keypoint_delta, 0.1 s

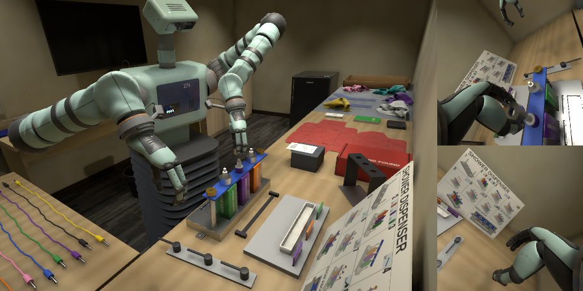R -108 262 399, 0 100 0, 71 0 -70, 48, tips 13 9 105, 20 69 105, 6 70 105. L 42 323 715, 0 100 0, -26 0 97, 29, tips 13 -18 104, 20 -59 105, 5 -59 105. Base. Camera 544, -2 40 92, 100 6 0

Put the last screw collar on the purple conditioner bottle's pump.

R501500499503501498497501504t500500500i500500500m500500500 L501508499503500486496500514t501484496i499507498m500507498 B500500500
